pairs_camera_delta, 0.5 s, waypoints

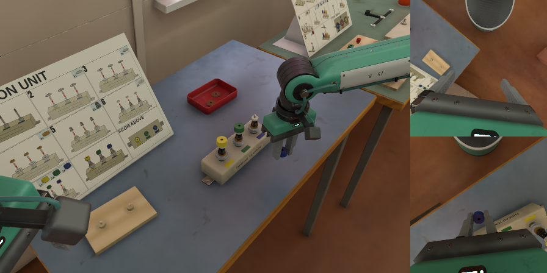R 189 37 788, 2 72 70, -91 31 -29, 25. L -176 157 320, 3 72 69, -24 67 -70, 110. Base. Camera 636, -3 -72 -69

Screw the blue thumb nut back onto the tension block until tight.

R: position x=-28 y=-83 z=-25 rotation rx=+0.0 ry=+0.0 rz=-0.1 grip=-8 | L: position x=+0 y=+0 z=+0 rotation rx=+0.0 ry=+0.0 rz=+0.0 | base forward=+0 left=+0 turn_left=+0.0
